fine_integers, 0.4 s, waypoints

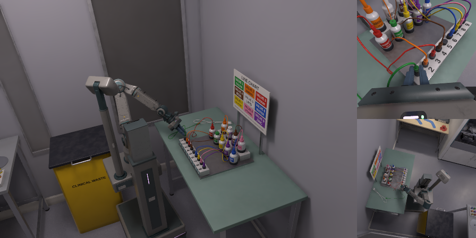R -44 -362 110, -54 -44 -71, -63 78 0, 12. Base. Camera -1606 340 1295, 78 -33 -53, -44 -89 -9
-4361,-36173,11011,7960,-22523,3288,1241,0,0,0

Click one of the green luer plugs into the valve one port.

-4251,-36068,9870,7960,-22523,3289,0,3,-2,0
